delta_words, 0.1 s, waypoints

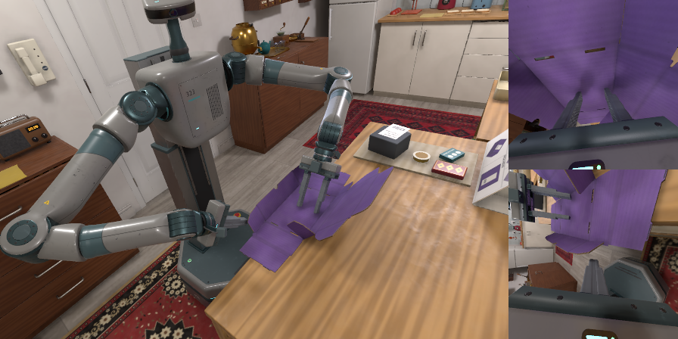R -127 663 638, 50 64 58, -42 77 -49, 0. L 100 669 685, -36 81 -45, 78 0 -63, 54. Base. Camera 1488, -8 58 81, 99 13 0

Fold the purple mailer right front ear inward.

R right 12 near 16 tipaway 0 L left 3 down 12 away 2 tipaway 0 open 2 B500499500
